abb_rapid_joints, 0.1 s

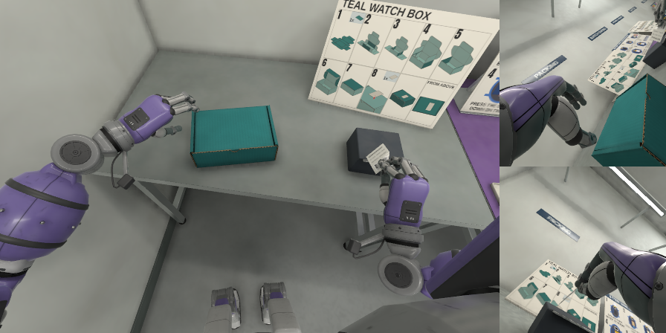R joints -8 69 -51 119 -92 -93 130, 307 -336 986, 91 -25 -33, 32 -8 94, 0, tips 11 43 123, 20 47 124, 3 50 125, -12 47 122. L joints 18 42 -17 112 96 -27 -71, 471 116 1010, 61 -43 -67, -27 68 -68, 56, tips 15 -11 125, 24 -82 125, 6 -82 125, -10 -40 66. Torso joints 510. Base. Head -6 60. Camera 102 -7 1389, 50 -5 -87, -10 -99 0
T_ROB_R: MoveAbsJ [-8.3,69.0,-50.8,119.4,-91.6,-93.4,130.0], vmax, fine, tool0;
T_ROB_R: g_MoveTo 0.0;
T_ROB_R: Set_thumb [11.2,42.8,122.7];
T_ROB_R: Set_index [20.2,46.5,124.3];
T_ROB_R: Set_middle [3.4,49.6,124.9];
T_ROB_R: Set_ring [-12.3,46.6,121.7];
T_ROB_L: MoveAbsJ [17.8,42.1,-16.9,112.5,96.0,-27.0,-70.9], vmax, fine, tool0;
T_ROB_L: g_MoveTo 55.9;
T_ROB_L: Set_thumb [15.2,-11.2,124.7];
T_ROB_L: Set_index [23.6,-82.0,125.2];
T_ROB_L: Set_middle [6.1,-82.2,125.1];
T_ROB_L: Set_ring [-10.1,-40.2,66.4];
Set_torso [510.5];
Set_base [0.0,0.0,0.0];
Set_head [-5.8,60.2];

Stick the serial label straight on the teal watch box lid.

T_ROB_R: MoveAbsJ [-8.3,69.6,-50.7,122.1,-91.0,-92.6,127.9], vmax, fine, tool0;
T_ROB_R: Set_thumb [21.2,60.8,114.7];
T_ROB_R: Set_index [19.4,34.0,118.8];
T_ROB_R: Set_middle [4.4,44.6,121.9];
T_ROB_R: Set_ring [-12.3,47.4,121.7];
T_ROB_L: g_MoveTo 56.1;
T_ROB_L: Set_thumb [14.9,-12.0,123.9];
T_ROB_L: Set_index [23.8,-82.2,125.3];
T_ROB_L: Set_middle [6.0,-82.4,125.1];
T_ROB_L: Set_ring [-10.1,-40.0,66.3];
Set_base [-0.1,0.0,0.0];
